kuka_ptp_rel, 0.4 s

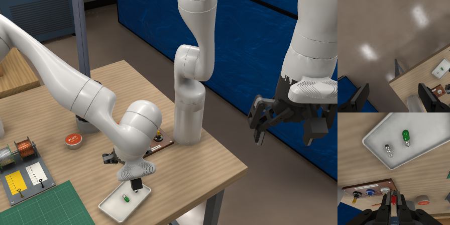R joints 45 62 -30 61 3 84 132, 240 145 87, -52 -18 -84, 32 -95 1, 9. L joints 21 12 55 93 -10 80 -145, 409 475 330, 0 0 -100, 0 -100 0, 85. Camera 842 243 748, -77 2 -64, 1 100 2

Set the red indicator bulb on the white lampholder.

R: PTP_REL {A1 -3.94, A2 6.52, A3 -2.30, A4 -2.62, A5 -7.98, A6 3.35, A7 -2.97}
R: GRIP(6.3)
